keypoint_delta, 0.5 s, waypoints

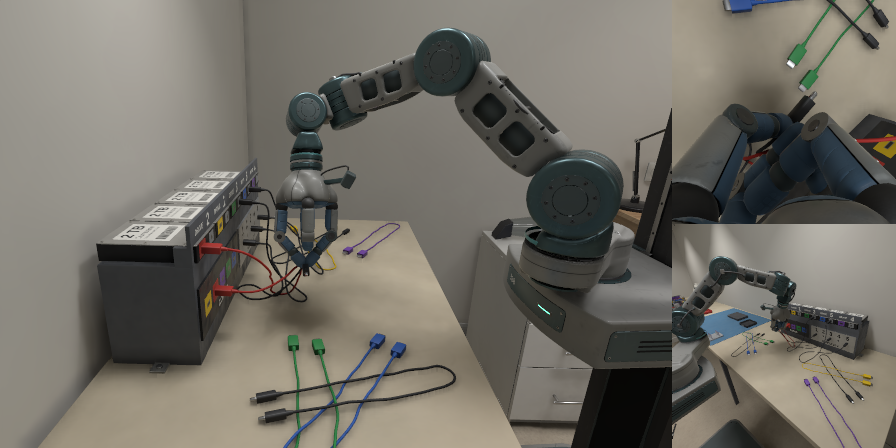R -42 309 695, 4 93 -37, -99 1 -11, 0, tips 0 -3 154, -23 0 95, 0 11 155, 16 0 125. Base. Camera 434, 1 33 95, 100 -3 0

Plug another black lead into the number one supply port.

R506481507465500495467500510t500517488i499500503m500482488r504500495 B500500500
